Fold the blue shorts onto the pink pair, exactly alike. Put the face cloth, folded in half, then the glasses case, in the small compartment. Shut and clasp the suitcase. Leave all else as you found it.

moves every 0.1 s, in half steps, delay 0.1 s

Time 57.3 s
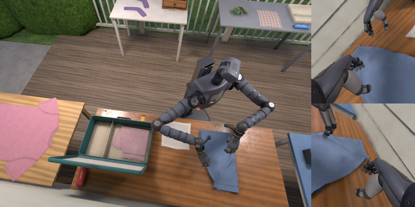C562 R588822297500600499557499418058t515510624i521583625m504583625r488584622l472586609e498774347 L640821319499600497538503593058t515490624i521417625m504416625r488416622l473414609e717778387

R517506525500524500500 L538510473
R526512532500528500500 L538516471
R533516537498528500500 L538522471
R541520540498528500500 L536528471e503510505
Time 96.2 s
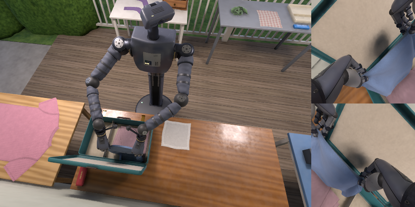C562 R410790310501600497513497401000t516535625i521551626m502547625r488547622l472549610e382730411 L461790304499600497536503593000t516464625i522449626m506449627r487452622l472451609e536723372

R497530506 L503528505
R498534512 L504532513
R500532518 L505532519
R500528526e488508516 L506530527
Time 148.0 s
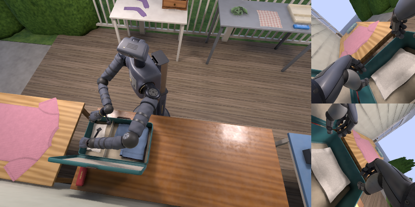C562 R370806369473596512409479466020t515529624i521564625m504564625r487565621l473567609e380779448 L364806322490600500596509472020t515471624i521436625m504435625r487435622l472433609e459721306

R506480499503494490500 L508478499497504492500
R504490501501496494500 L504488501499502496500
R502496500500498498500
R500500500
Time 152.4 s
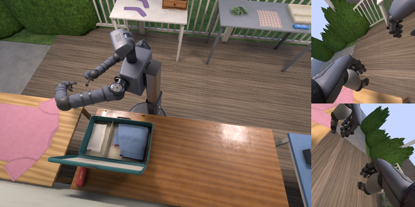C562 R340803472495597524411485542020t515529624i521565625m504564625r487565621l473567609e403778518 L301803445495600502540504408020t515471624i521436625m504435625r487435622l472433609e352719363

B502500483
B502500483
B502500483
B502500484
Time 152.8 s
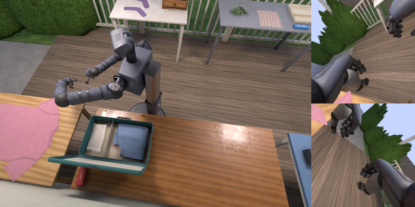C562 R341803479497597525413485547020t515529624i521565625m504564625r487565621l473567609e406778522 L301803454495600502535504406020t515471624i521436625m504435625r487435622l472433609e348719369

B502500485
B501500486
B501500487
B501500488
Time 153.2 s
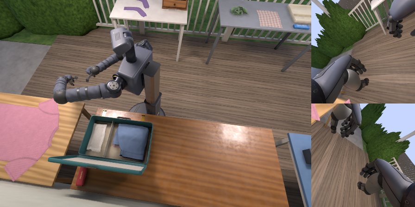C562 R343803485498597525415485551020t515529624i521565625m504564625r487565621l473567609e409778525 L301803462495600502531504405020t515471624i521436625m504435625r487435622l472433609e344719375

B502500489
B501500490
B501500491
B501500493
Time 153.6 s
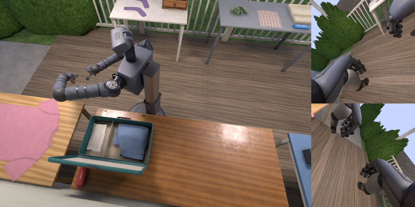C562 R344803489499597525417485553020t515529624i521565625m504564625r487565621l473567609e412778527 L301803467495600503528504404020t515471624i521436625m504435625r487435622l472433609e341719379

B501500494
B500500496
hold
hold
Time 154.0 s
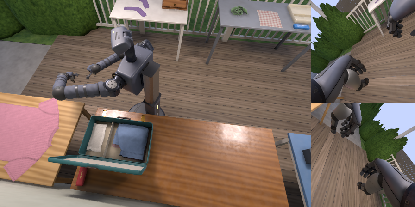C562 R344803491499597525418485555020t515529624i521565625m504564625r487565621l473567609e413778528 L302803470495600503526504404020t515471624i521436625m504435625r487435622l472433609e340719382

hold
hold
hold
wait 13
B504500500
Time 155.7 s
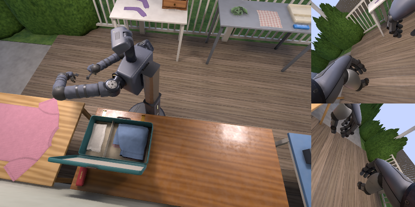C562 R344803491499597525418485555020t515529624i521565625m504564625r487565621l473567609e413778528 L302803470495600503526504404020t515471624i521436625m504435625r487435622l472433609e340719382

B517500500
B532500500
B543500500
B545500500
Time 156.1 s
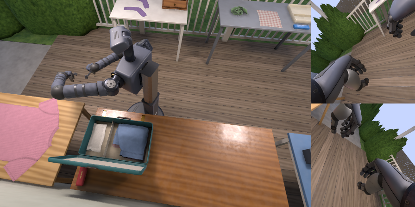C562 R340802493498597525418484555020t515529624i521564625m504564625r487565621l473567609e407778531 L297801473495600503526504404020t515471624i521436625m504435625r487435622l472433609e334719385

B538500500
B523500500
B511500497
B515500490
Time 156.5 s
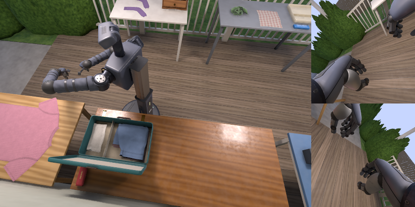C562 R323804503500597524418486555020t515529624i521565625m504564625r487565621l473567609e394778539 L280804482496600502526503404020t515471624i521436625m504435625r487435622l472433609e320719393

B529499479
B541499471
L481518518 B545499470
R486510512 B540499474
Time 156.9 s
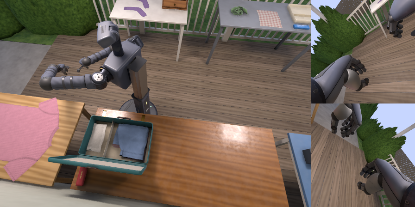C562 R320801513499597526421484559020t515529624i521564625m504564625r487565621l473567609e389778547 L276801494495600504521505402020t515471624i521436625m504435625r487435622l472433609e308719405

B527499482
L518486486
L525484479 B502500500
B501500501
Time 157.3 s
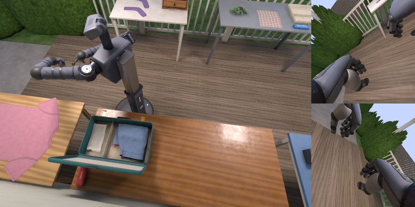C562 R308804530503597524424487564020t515529624i521564625m504564625r487565621l473567609e384778556 L263805514497600502515502401020t515471624i521436625m504435625r487435622l472433609e295717418

B503500500
B505500500
L492508513 B507500500
R470518524 B510500500
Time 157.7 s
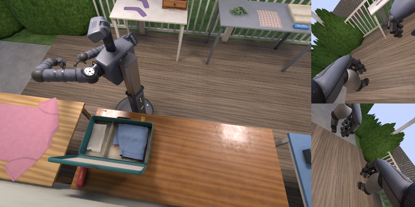C562 R314800525500597526424483563020t515529624i521564625m504564625r487565621l473567609e383778557 L269799509494600505515505401020t515471624i521436625m504435625r487435622l472433609e294717418

B511500500
L496504501 B511500500
B510500500
B509500500
